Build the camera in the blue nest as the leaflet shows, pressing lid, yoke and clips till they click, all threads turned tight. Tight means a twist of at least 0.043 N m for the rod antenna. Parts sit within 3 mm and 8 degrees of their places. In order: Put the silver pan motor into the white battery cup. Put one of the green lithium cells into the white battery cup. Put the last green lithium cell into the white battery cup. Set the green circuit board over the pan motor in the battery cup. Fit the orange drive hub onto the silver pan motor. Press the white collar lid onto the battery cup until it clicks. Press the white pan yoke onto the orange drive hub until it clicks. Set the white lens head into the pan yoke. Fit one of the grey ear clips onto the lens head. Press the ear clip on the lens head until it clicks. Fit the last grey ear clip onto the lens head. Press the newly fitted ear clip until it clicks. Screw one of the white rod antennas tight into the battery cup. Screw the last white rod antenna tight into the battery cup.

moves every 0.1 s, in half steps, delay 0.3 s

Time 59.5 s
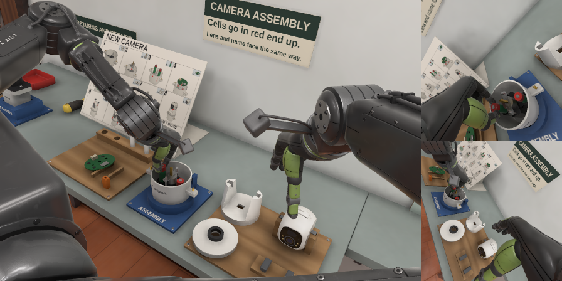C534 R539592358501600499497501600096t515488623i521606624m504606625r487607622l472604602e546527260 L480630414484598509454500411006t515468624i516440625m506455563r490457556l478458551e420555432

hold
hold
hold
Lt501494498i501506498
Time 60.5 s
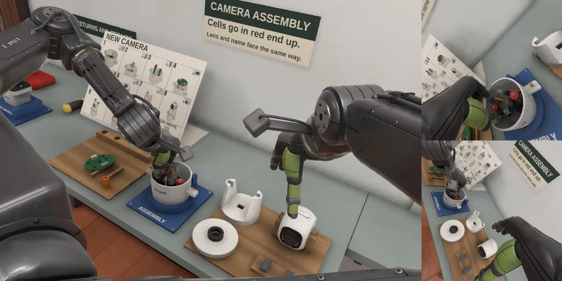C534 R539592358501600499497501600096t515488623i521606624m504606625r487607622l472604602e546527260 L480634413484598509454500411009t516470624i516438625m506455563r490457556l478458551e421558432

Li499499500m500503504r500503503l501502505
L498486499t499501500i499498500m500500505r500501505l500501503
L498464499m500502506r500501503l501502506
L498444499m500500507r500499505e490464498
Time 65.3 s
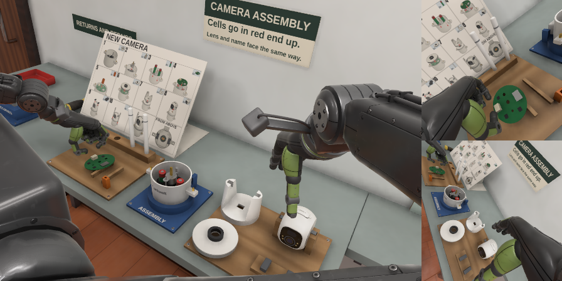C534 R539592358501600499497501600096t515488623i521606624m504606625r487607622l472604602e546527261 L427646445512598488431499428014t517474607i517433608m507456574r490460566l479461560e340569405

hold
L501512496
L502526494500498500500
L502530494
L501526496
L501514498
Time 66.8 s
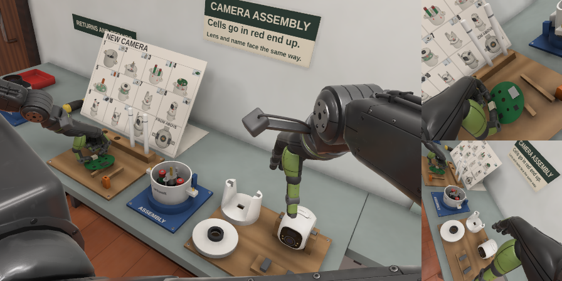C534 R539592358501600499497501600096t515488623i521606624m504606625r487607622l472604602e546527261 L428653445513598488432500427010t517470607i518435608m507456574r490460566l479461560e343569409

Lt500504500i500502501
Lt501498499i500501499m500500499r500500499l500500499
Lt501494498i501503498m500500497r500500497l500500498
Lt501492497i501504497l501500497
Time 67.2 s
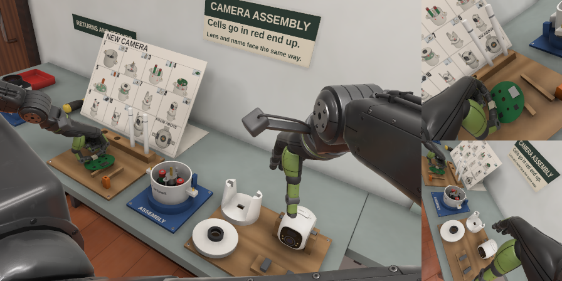C534 R539592358501600499497501600096t515488623i521606624m504606625r487607622l472604602e546527261 L428653445514598488432501427006t517469606i518440608m507456574r490460566l479461560e342569408

Li501505498m500500497r500500497
Lt500494498i501507497m500500497r500500497l501499497
Lm500500497r500500497
Lm500500497r500500497l500500498
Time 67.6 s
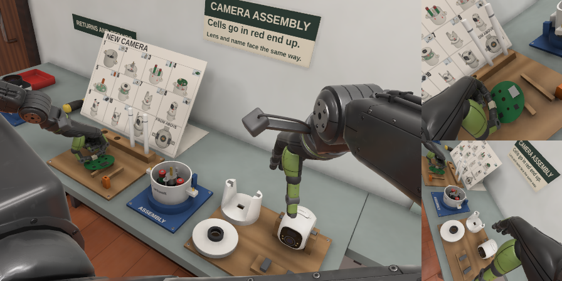C534 R539592358501600499497501600096t515488623i521606624m504606625r487607622l472604602e546527261 L428653445514598488432501427005t518468606i519441607m507456572r490460564l479461558e342569408

L501496498i501507497m500500497r500500497l500500498
L501474498
L503448497m500500497r500499497l500499498
L512428492501496503500
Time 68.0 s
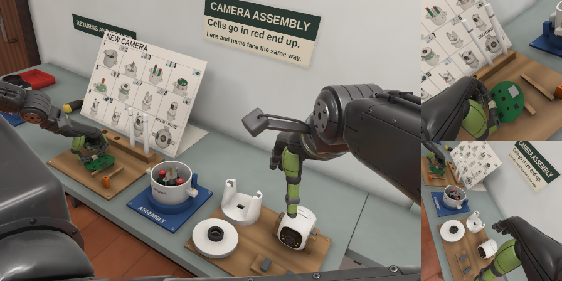C534 R539592358501600499497501600096t515488623i521606624m504606625r487607622l472604602e546527261 L428653444514598488432501427004t518468606i518441607m507456568r490460561l479460555e342569408

L525420484504494506500
L549424474507490509500m500499498r499499499l500499499
L569430465510486513500
L582436459512484513500
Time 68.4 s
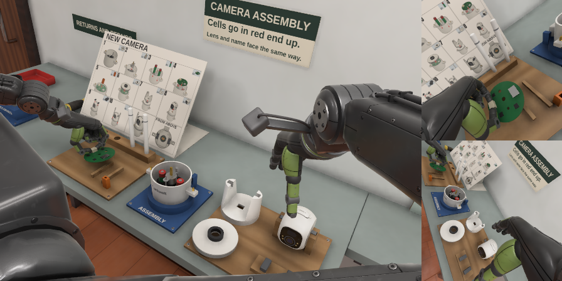C534 R539592358501600499497501600096t515488623i521606624m504606625r487607622l472604602e546527261 L429644444513598489433501426004t518467606i518441608m507456565r490459558l479460552e340568405

L588444457510484513500r500499499l500499499
L590460451506488511500
L589474442503494508500
L588488438
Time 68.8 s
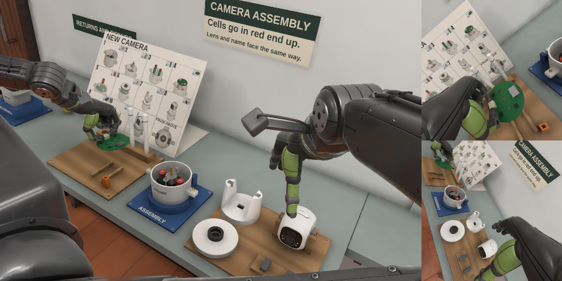C534 R539592358501600499497501600096t515488623i521606624m504606625r487607622l472604602e546527261 L442629438506600496440500420005t518467606i518441608m507455563r490459557l478459552e349567415

L587494435500498500500e636480542
L586498439500498500500e634480531
L580502443
L559516459
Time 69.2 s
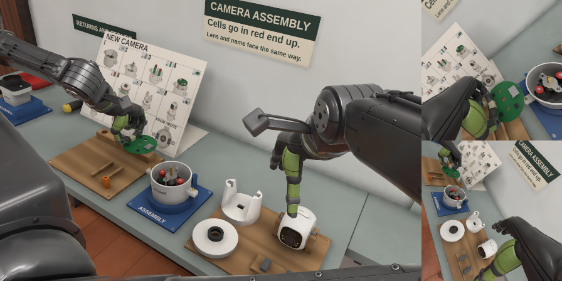C534 R539592358501600499497501600096t515488623i521606624m504606625r487607622l472604602e546527260 L461623427500600500445500417005t518467606i518441608m507455563r490458556l478458551e375562430

L532526474
L511518489
hold
hold
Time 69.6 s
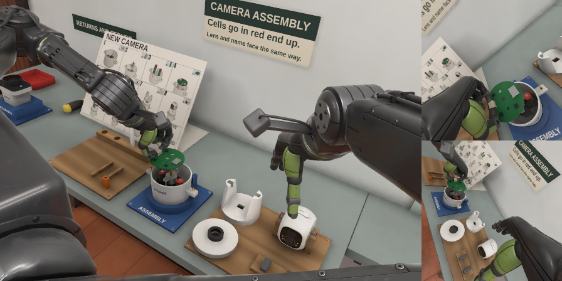C534 R539592358501600499497501600096t515488623i521606624m504606625r487607622l472604602e546526260 L478625415499600500445499416005t518467606i518441608m507455563r490458556l478458551e401560435

L498498499
hold
hold
L498500499
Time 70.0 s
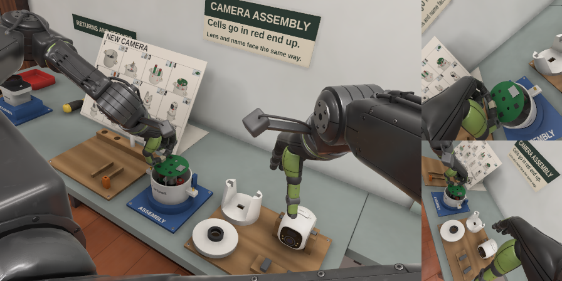C534 R539592358501600499497501600096t515488623i521606624m504606625r487607622l472604602e546526260 L479627414499600500445500416005t518467606i518441608m507455563r490458556l478458551e404562435

hold
L496498500
hold
L498498499
hold
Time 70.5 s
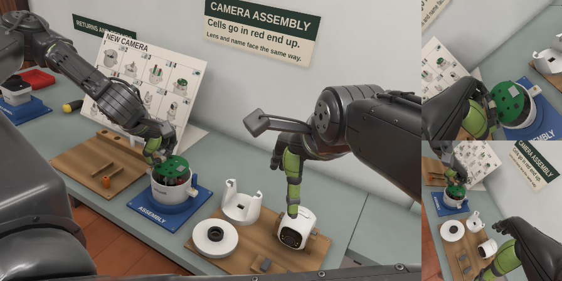C534 R539592358501600499497501600096t515488623i521606624m504606625r487607622l472604602e546526260 L480628414499600500445500416005t518467606i518441608m507455563r490458556l478458551e403562435

L499498497501502498500
L501500498501504496500
L499500497501506496500
L499500497
L499502497
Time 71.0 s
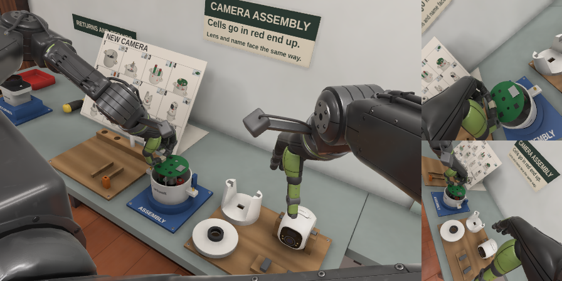C534 R539592358501600499497501600096t515488623i521606624m504606625r487607622l472604602e546526260 L480628414500600500444500417005t518467606i518441608m507455563r490458556l478458551e403562435

hold
L498508499
L498516499
L498516499
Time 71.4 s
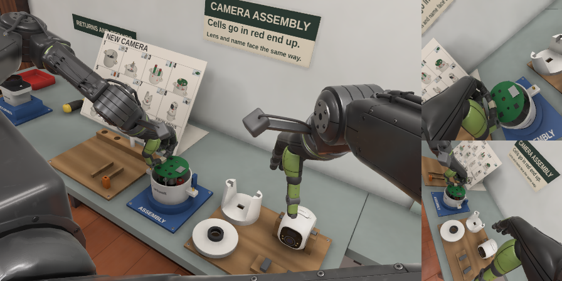C534 R539592358501600499497501600096t515488623i521606624m504606625r487607622l472604602e546526260 L480628414501600501443501418005t518467606i518441608m507455563r490458556l478458551e402563435

hold
L498500499
hold
hold
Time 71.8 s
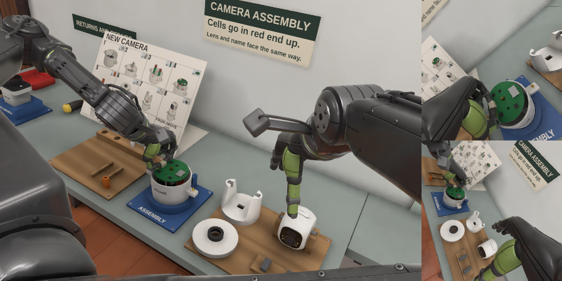C534 R539592358501600499497501600096t515488623i521606624m504606625r487607622l472604602e546526260 L480631414501600501443501418005t518467606i518441608m507455563r490458556l478458551e402564435

L498498499501500498500
L498500499t499495498i502508496r500499500
hold
L498502499
L498502499
L499504497
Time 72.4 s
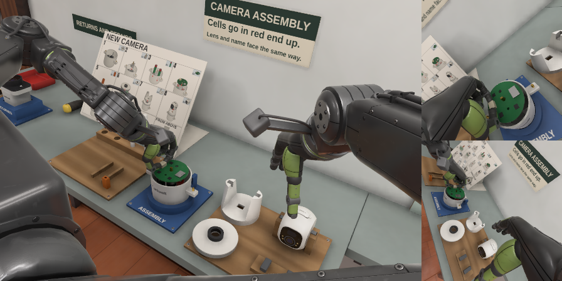C534 R539592358501600499497501600096t515488623i521606624m504606625r487607622l472604602e546526260 L480632414502600501443502418005t517467606i519441608m507455563r490457556l478458551e402565435

L499506497
L498508499
L498510499
L498510499
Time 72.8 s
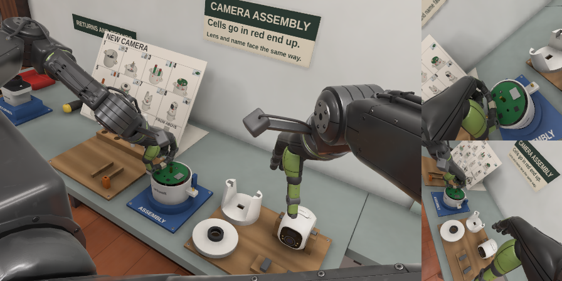C534 R539592358501600499497501600096t515488623i521606624m504606625r487607622l472604602e546526260 L480633414502600501443502418004t517467607i519441608m507455563r490457556l478458551e402565435

hold
hold
hold
L498494499
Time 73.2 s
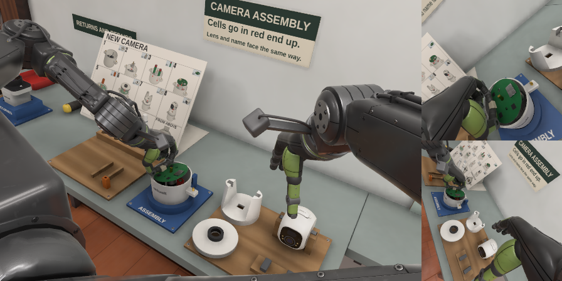C534 R539592358501600499497501600096t515488623i521606624m504606625r487607622l472604602e546526260 L480635414502600501443502418005t517468607i519441607m507455563r490457556l478458551e402567435

L498486499e504488501
L499482497e505486498
L499482497502500501500e504488500
hold
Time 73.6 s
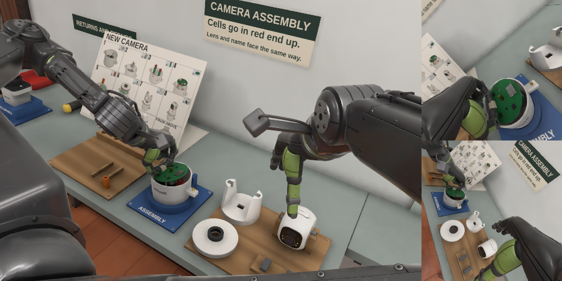C534 R539592358501600499497501600096t515488623i521606624m504606625r487607622l472604602e546526260 L480634414502600501443502418005t517468607i519441608m507455563r490457556l478458551e402566435

L498494499
hold
Lt501495497
L498498499500498500500
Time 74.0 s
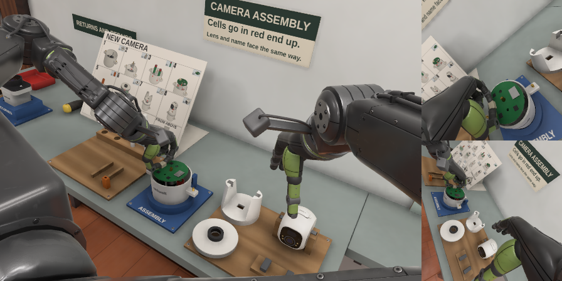C534 R539592358501600499497501600096t515488623i521606624m504606625r487607622l472604602e546527260 L480632414502600502443502418005t517468607i519441608m507455563r490457556l478458551e403564435

L499496497503494503500
L501496498506490507500
L501496498506490507500
L501498498505494504500
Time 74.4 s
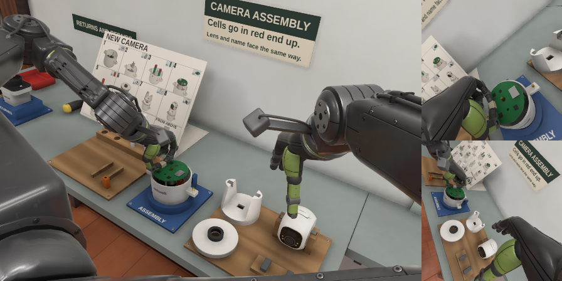C534 R539592358501600499497501600096t515488623i521606624m504606625r487607622l472604602e546527260 L480631414501600502444502417005t517468607i519441608m507455563r490457556l478458551e403564435

L499498497503498503500
L496500499
L498504499
L498506499
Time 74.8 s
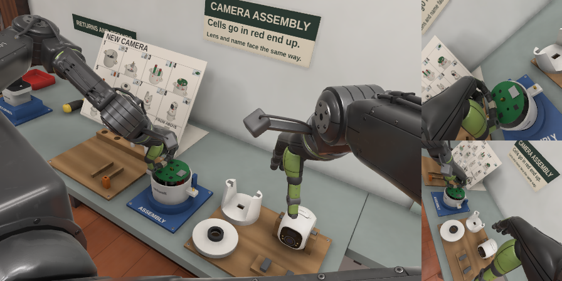C534 R539592358501600499497501600096t515488623i521606624m504606625r487607622l472604602e546527260 L480631414497600506448504415005t517468607i519441608m507455563r490457556l478458551e408564435

L498508499
L498508499
L498510499
L498508499
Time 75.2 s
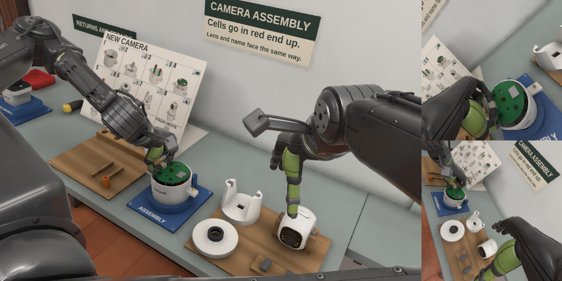C534 R539592358501600499497501600096t515488623i521606624m504606625r487607622l472604602e546527260 L480632414496600506448503415005t517468607i519441608m507455563r490457556l478458551e409564434

L498504499
hold
hold
hold
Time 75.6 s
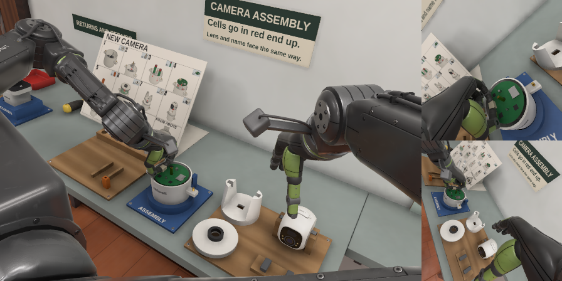C534 R539592358501600499497501600096t515488623i521606624m504606625r487607622l472604602e546527260 L480635414496600506448503415005t517468607i519441608m507455563r490457556l478458551e409566434

Lt501497498i500504498
Lt499500500i500501500
Lt500502500i500498500
Lt500505501i500496500
Lt500505500i500495500
Li500495500m500500501
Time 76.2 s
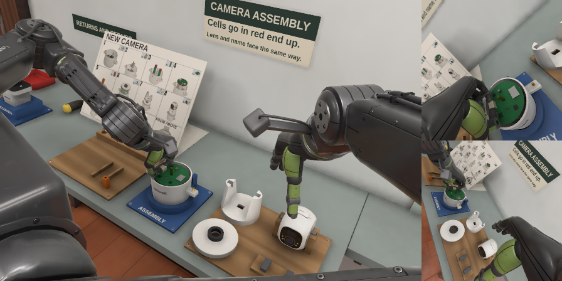C534 R539592358501600499497501600096t515488623i521606624m504606625r487607622l472604602e546527260 L480635414496600506448503415005t517468607i519441608m507455563r490457556l478458551e409566435

Lm500501503r500501502l500501501
Li499499500
Lt500499500
Lr500500501l501500501
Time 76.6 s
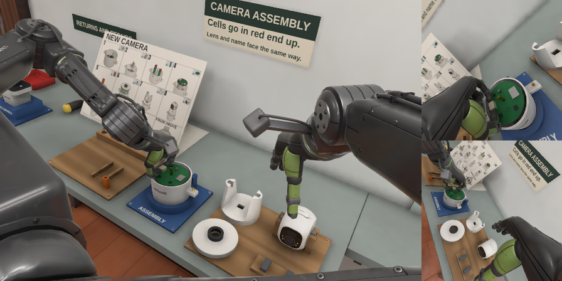C534 R539592358501600499497501600096t515488623i521606624m504606625r487607622l472604602e546527260 L480635414496600506448503415012t517473607i519436608m507455563r490457556l478458551e409566435

L499486497
L499464497
L498448499501500498500m500500503r500500502l500501502
L496446499m500500505e494466498
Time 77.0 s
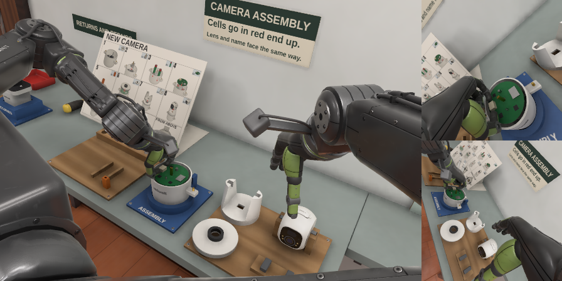C534 R539592358501600499497501600096t515488623i521606624m504606625r487607622l472604602e546527260 L480635414496600506448503415012t517473607i518434608m507456566r490458558l478459552e409566434

L496460499m500500506l501502503e496472499
L498480499m500500505r500500502l501502503e498490499
Ll501502503
Lr500500502
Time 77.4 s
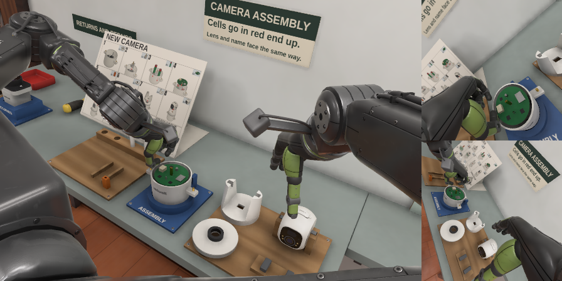C534 R539592358501600499497501600096t515488623i521606624m504606625r487607622l472604602e546527260 L480626414497600506448504415012t517472607i518434608m507456569r490458560l478460554e408561435

Li499499500r500500502l500500502
Lt501501501i499498502
Lt501507508i498491510
Lt501521517i497476517r500501501
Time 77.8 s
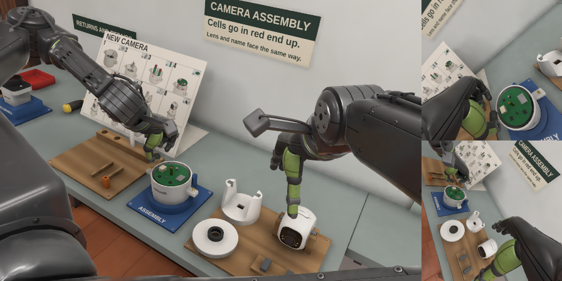C534 R539592358501600499497501600096t515488623i521606624m504606625r487607622l472604602e546527260 L480623414497600506448504415012t517472607i518434608m507456573r490458562l479462557e408559434

Lt500532516i498468514m500500501l500500501
Lt499531508i500474505r500501502
Lt497521500i501484499l500499501
hold
hold
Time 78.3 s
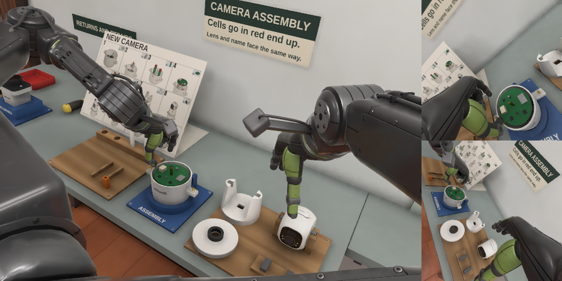C534 R539592358501600499497501600096t515488623i521606624m504606625r487607622l472604602e546527260 L480623414497600506448504415043t518491623i514410625m507456574r490459564l479462558e408559434

hold
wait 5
L482494508498518499500t500491501i500515502
L463490518498540499500t500489501i500518502
L442486527496558500500t500485501
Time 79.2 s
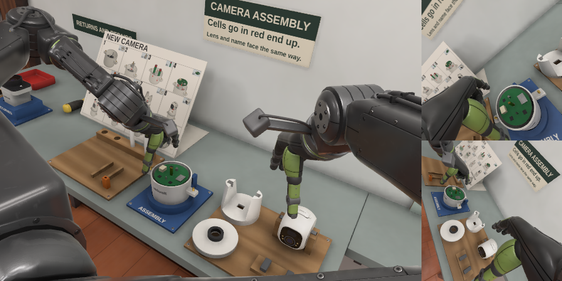C534 R539592358501600499497501600096t515488623i521606624m504606625r487607622l472604602e546527260 L480623414497600506448504415071t515512623i515395624m507456574r490459565l478461559e408559434

L432484532493570502500t500488500i500511500
L433486528494570500500t500488500i500511500e350502455
L443490521496566500500t500487500i500511500e383504454
L451496515496564500500t500488500i500511500
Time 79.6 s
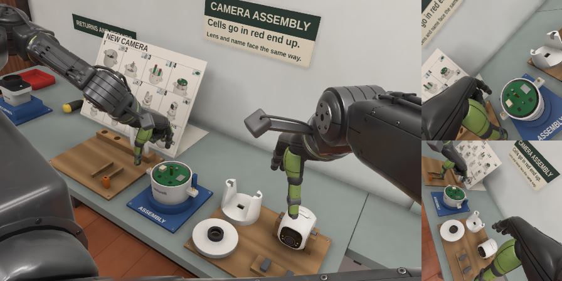C534 R539592358501600499497501600096t515488623i521606624m504606625r487607622l472604602e546527260 L473622417498600505428502431052t515501624i515411626m507456574r490459565l478461559e389559434

L454504508497564501500t500489500i500511500
L455512500499566502500t500491500i500506500
L455520489499570502500t500495500
L454528480500574500500i500507499m500500499
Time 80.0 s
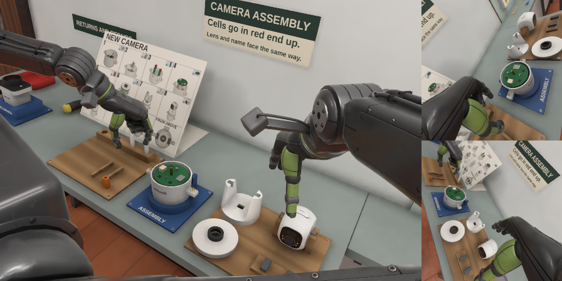C534 R539591358501600499497501600096t515488623i521606624m504606625r487607622l472604602e546527260 L460620423500600500404500474031t515486625i515424626m507456574r490459565l478461559e362561424

L456538474500574500500t500496500i500502500m499500500
L457548473500574500500t500496499i500505499
L468552477500558500500t500497500i500498500
L482548485500534500500
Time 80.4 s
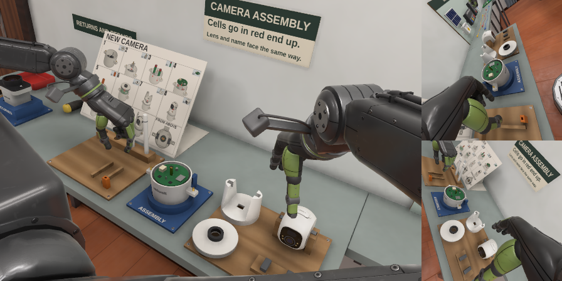C534 R539592358501600499497501600096t515488623i521606624m504606625r487607622l472604602e546527260 L451625421500600500403500524019t515478625i515431626m507456574r490459565l478461559e355564420

L491532490500516500500
hold
L499500497
hold
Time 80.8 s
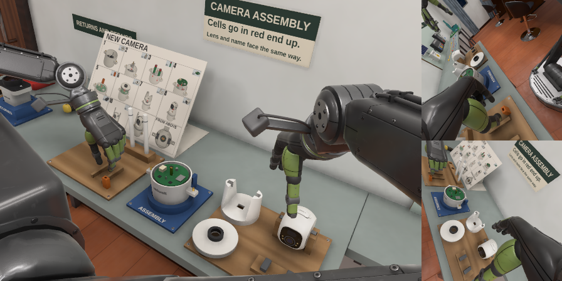C534 R539592358501600499497501600096t515488623i521606624m504606625r487607622l472604602e546527260 L444635417500600500420500560015t515474624i516433625m506456574r490459565l478461559e357566421

hold
L503510499
L504528500500498500500
L503538499
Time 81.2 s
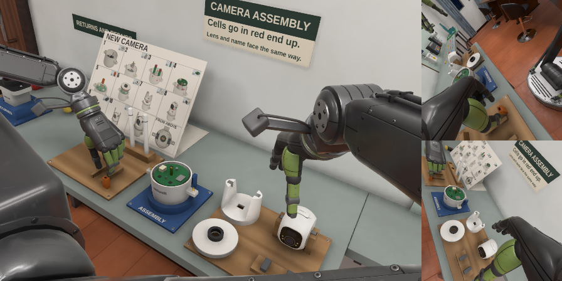C534 R539592358501600499497501600096t515488623i521606624m504606625r487607622l472604602e546527260 L444637417500600500422500562015t515474625i516432625m506456574r490459565l478461559e357566421

L501538498500498500500e515500510
L501524496
L501508498
hold
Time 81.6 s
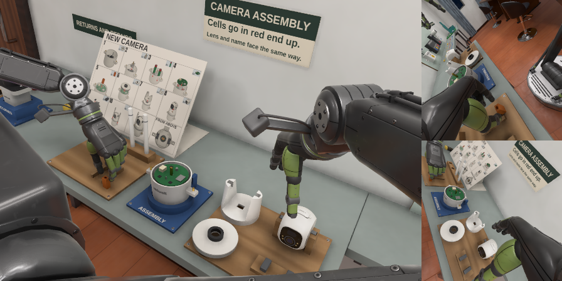C534 R539592358501600499497501600096t515488623i521606624m504606625r487607622l472604602e546527260 L444643417500600500421500561015t515474625i516432625m506456574r490459565l478461559e359567423

hold
hold
hold
L499496497
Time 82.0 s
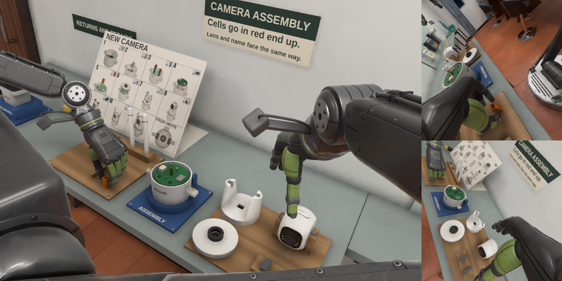C534 R539592358501600499497501600096t515488623i521606624m504606625r487607622l472604602e546526261 L444646417500600500421500561015t515474625i516432625m506456574r490459565l478461559e360566423

L500496496
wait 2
L498498499500494500500t500497500i500502500
L498496499500488500500t500495500i500504500
Lt500495500
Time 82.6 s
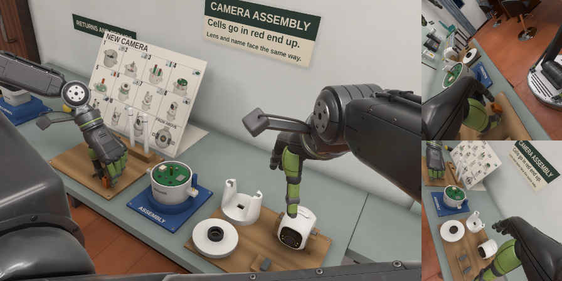C534 R539592358501600499497501600096t515488623i521606624m504606625r487607622l472604602e546526261 L444646417500600500421500561015t515474625i516432625m506456574r490459565l478461559e360566423

Lt500495500i500504500
Lt500495500i500505500
Lt500495500
Lt500495500i500505500
